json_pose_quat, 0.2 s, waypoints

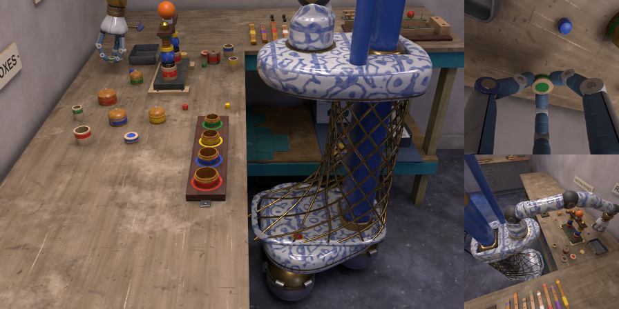R 736 -111 901, 21 12 -97, 7 99 14, 21, tips 0 -18 145, 17 10 146, -16 9 145. Base. Camera 271 1449 1517, 3 -83 -55, -100 -2 -2
{"arm": {"position": [0.736, -0.111, 0.901], "rotation": [0.104, 0.044, 0.991, 0.067], "gripper": 0.021, "thumb": [0.000, -0.018, 0.145], "index": [0.017, 0.010, 0.146], "middle": [-0.016, 0.009, 0.145]}, "base": [0.000, 0.000, 0.000]}

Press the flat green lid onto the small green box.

{"arm": {"position": [0.741, -0.074, 0.919], "rotation": [0.102, 0.068, 0.991, 0.062], "gripper": 0.032, "thumb": [0.000, 0.016, 0.121], "index": [-0.025, -0.014, 0.105], "middle": [0.024, -0.014, 0.107]}}
